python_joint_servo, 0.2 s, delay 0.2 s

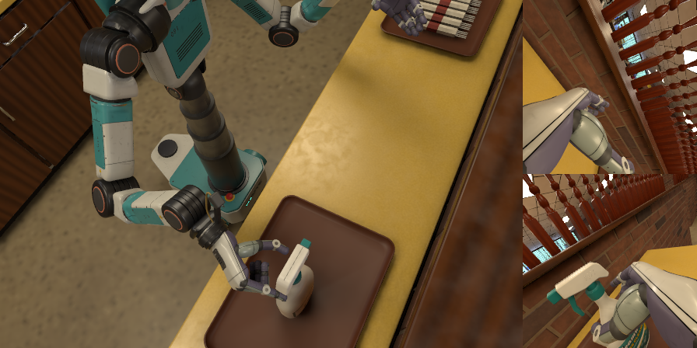R joints 10 41 15 117 24 -58 96, 574 -421 199, 82 41 -39, 45 -89 0, 44, tips 15 5 122, 15 93 122, 6 36 86, -8 31 76, -18 32 67. L joints 25 17 17 119 64 -71 85, 553 201 294, 33 -93 14, -90 -27 35, 93, tips 15 10 122, 21 -103 119, 4 -105 123, -13 -106 119, -28 -102 98. Torso joints 404. Camera 698 -546 926, -32 35 -88, 87 49 -12
right.servo_j([0.167, 0.711, 0.267, 2.044, 0.411, -1.008, 1.672])
right.gripper.move(0.044)
right.move_thumb(0.015, 0.005, 0.122)
right.move_index(0.015, 0.093, 0.122)
right.move_middle(0.006, 0.036, 0.086)
right.move_ring(-0.008, 0.031, 0.076)
right.move_little(-0.018, 0.032, 0.067)
left.servo_j([0.441, 0.296, 0.294, 2.077, 1.119, -1.237, 1.484])
left.gripper.move(0.093)
left.move_thumb(0.015, 0.010, 0.122)
left.move_index(0.021, -0.103, 0.119)
left.move_middle(0.004, -0.105, 0.123)
left.move_ring(-0.013, -0.106, 0.119)
left.move_little(-0.028, -0.102, 0.098)
torso.move(0.404)

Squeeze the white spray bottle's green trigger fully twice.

right.servo_j([0.172, 0.510, 0.257, 2.132, 0.046, -1.027, 1.825])
right.gripper.move(0.065)
right.move_thumb(0.015, -0.010, 0.122)
right.move_index(0.015, 0.103, 0.118)
right.move_ring(-0.008, 0.031, 0.078)
right.move_little(-0.018, 0.032, 0.070)
left.servo_j([0.444, 0.297, 0.294, 2.075, 1.118, -1.238, 1.485])
torso.move(0.403)
